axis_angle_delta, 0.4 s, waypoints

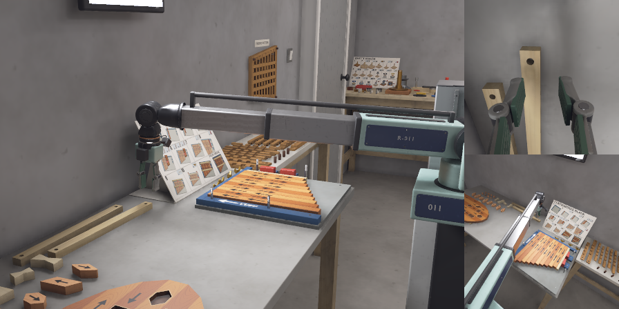R 312 -893 948, 0 -6 -100, 0 100 -6, 36. Base. Camera 1554 -31 1440, -88 -41 -26, -42 91 0

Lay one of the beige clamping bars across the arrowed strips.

position: 12.4 -8.4 -2.3; rotation: -1.00 -0.07 0.04 1.4
base: 0.0 0.0 0.0
